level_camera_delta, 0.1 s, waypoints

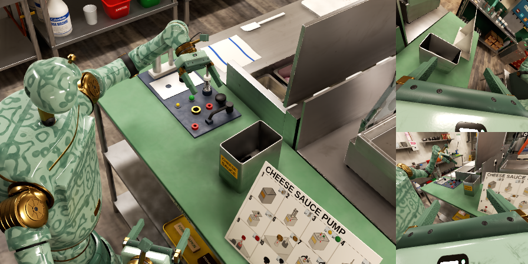R -92 1099 734, 32 19 93, 95 -11 -31, 110. L 21 1135 1303, 48 47 -74, -69 -31 -65, 110. Base. Camera 1450, 0 72 70, 100 1 0

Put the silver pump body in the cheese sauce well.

R499500500 L529557576517448549500 B500500500
